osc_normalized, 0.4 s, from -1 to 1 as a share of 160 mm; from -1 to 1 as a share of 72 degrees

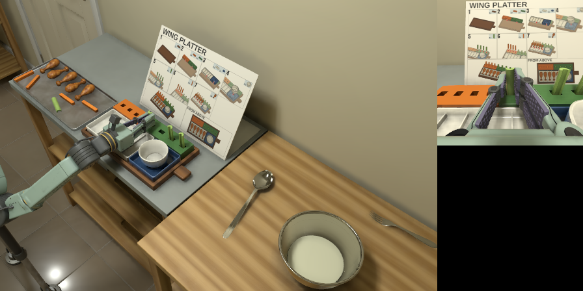R 621 -409 84, 99 0 -10, 0 -100 -2, 15. Base. Camera 28 -1244 1035, 51 45 -74, 66 -75 0

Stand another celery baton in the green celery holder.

[0.000, 0.000, 0.000, 0.000, 0.000, 0.000, 0.56, 0.000, 0.000, 0.000]
